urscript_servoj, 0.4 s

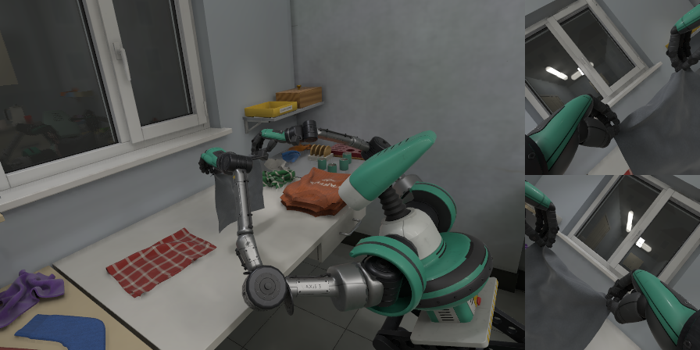R joints 151 32 -84 90 62 -56 54, 697 -4 1097, 62 22 -75, 71 25 66, 0, tips 17 47 121, 22 56 125, 5 55 125, -12 50 122, -28 53 109. L joints 126 53 -51 94 70 -62 21, 700 211 1098, 63 -21 -75, -70 26 -66, 0, tips 17 -46 122, 23 -58 126, 4 -51 124, -13 -50 121, -28 -52 109. Torso joints 24. Base. Camera -75 887 1442, 61 -72 -35, -78 -62 -9
servoj([2.6397, 0.5609, -1.4687, 1.5791, 1.0824, -0.9827, 0.9350]) # right
rq_move(255) # right
set_thumb([0.017, 0.047, 0.121]) # right
set_index([0.022, 0.056, 0.125]) # right
set_middle([0.005, 0.055, 0.125]) # right
set_ring([-0.012, 0.050, 0.122]) # right
set_little([-0.028, 0.053, 0.109]) # right
servoj([2.2063, 0.9231, -0.8895, 1.6357, 1.2157, -1.0751, 0.3691]) # left
rq_move(255) # left
set_thumb([0.017, -0.046, 0.122]) # left
set_index([0.023, -0.058, 0.126]) # left
set_middle([0.004, -0.051, 0.124]) # left
set_ring([-0.013, -0.050, 0.121]) # left
set_little([-0.028, -0.052, 0.109]) # left
set_torso([0.024])
set_base([0.000, 0.000, 0.0000])

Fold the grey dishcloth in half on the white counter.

servoj([2.6406, 0.5590, -1.4683, 1.5780, 1.0826, -0.9833, 0.9352]) # right
set_thumb([0.019, 0.065, 0.111]) # right
set_index([0.020, 0.040, 0.118]) # right
set_middle([0.004, 0.049, 0.121]) # right
set_little([-0.028, 0.054, 0.109]) # right
servoj([2.2061, 0.9248, -0.8886, 1.6359, 1.2173, -1.0750, 0.3681]) # left
set_thumb([0.019, -0.068, 0.111]) # left
set_index([0.020, -0.040, 0.119]) # left
set_middle([0.004, -0.047, 0.121]) # left
set_base([-0.007, 0.008, 0.0000])
